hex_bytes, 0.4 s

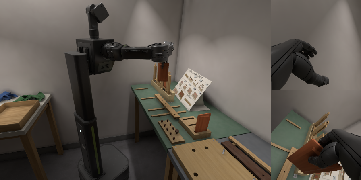R 223 291 1173, 0 100 -1, -2 1 100, 8, tips 12 26 104, 17 47 106, 4 47 105, -10 44 102, -23 43 91. L -125 225 1557, 89 12 45, 25 69 -68, 62, tips 13 -2 104, 18 -77 105, 3 -77 106, -11 -78 102, -23 -78 91. Base. Camera 640, 0 39 92, 100 0 0

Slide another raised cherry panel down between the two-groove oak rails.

7DCB1F5378057FBBA3FFF8008008008008008007F28058098008008008008008008008008008008008003AC800800800800800800800800800800800800800800800800800800
